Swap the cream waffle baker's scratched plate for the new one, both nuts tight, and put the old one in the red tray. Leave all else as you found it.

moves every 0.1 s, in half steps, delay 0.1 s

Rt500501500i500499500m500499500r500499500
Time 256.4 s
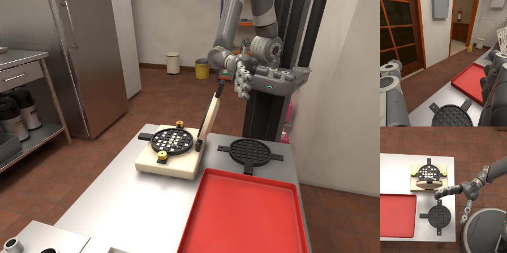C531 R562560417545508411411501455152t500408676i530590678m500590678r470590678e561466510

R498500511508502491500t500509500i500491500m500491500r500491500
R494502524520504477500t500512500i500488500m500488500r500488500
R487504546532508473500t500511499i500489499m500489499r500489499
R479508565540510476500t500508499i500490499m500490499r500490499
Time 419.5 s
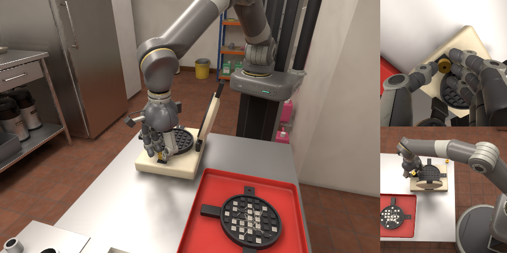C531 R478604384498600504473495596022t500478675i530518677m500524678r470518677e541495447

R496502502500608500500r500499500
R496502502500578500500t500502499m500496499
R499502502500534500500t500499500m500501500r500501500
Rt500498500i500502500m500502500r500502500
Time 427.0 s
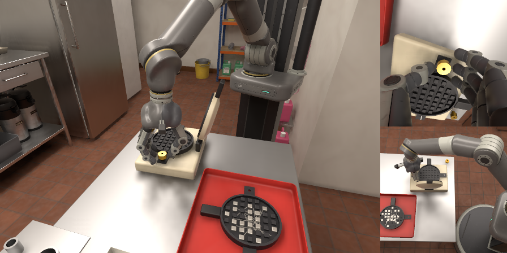C531 R478604385495600500400495493037t500469676i530529678m500529678r470529678e535491456

R500474500m500504500
R500468503499500502500
R495466519493494505500e505470532
R488470539490488510500
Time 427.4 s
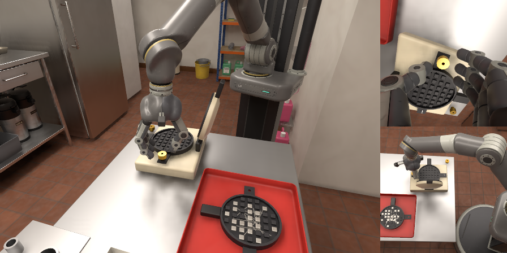C531 R478598386493600497401493491042t500466676i530532678m500532678r470532678e536487460

R477476565485484516500
R470482583480484522500
R470486593482486526500
R470488593485486526500
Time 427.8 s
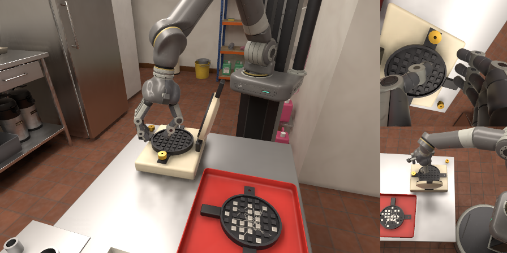C531 R471593403478596483405475482043t500466676i530532678m500532678r470532678e542474477

R473490593490486523500
R474492594498488519500
R478508592507488508500
R481526589515486497500
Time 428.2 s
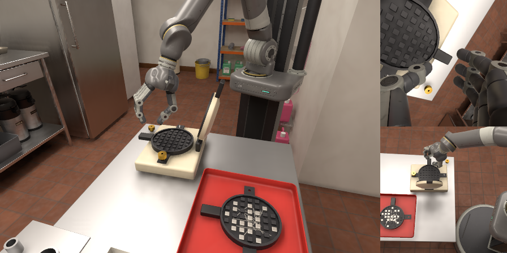C531 R465593424468592477411462473043t500466676i530532678m500532678r470532678e546468490

R478536587521486486500
R477538584523486480500
R479538578521486476500
R481538569520486475500
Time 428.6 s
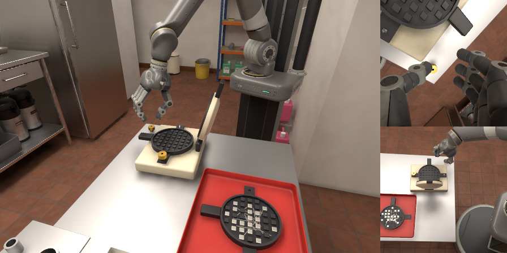C531 R460602445485598491412483456043t500466676i530532678m500532678r470532678e537471493

R486536547515484481500
R493534522508486486500
R498520509505492494500
hold
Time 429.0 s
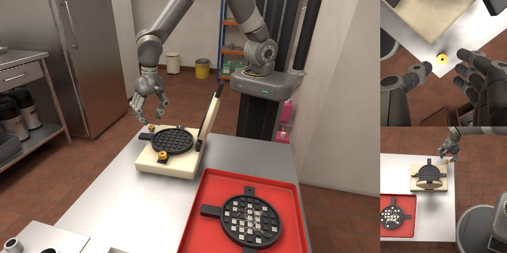C531 R459608450494600496415493448043t500466676i530532678m500532678r470532678e528476493

hold
hold
hold
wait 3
R500514500501500498500
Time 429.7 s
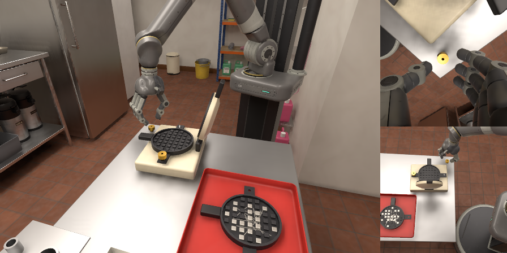C531 R459608450494600496415493448043t500466676i530532678m500532678r470532678e529476493

R501530498
R500538497
R500534500
R502528501500500500500
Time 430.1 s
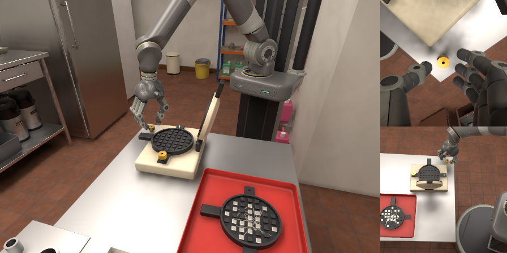C531 R459615450495600497415494448043t500466676i530532678m500532678r470532678e525480491

R501522498
R501512498
hold
hold
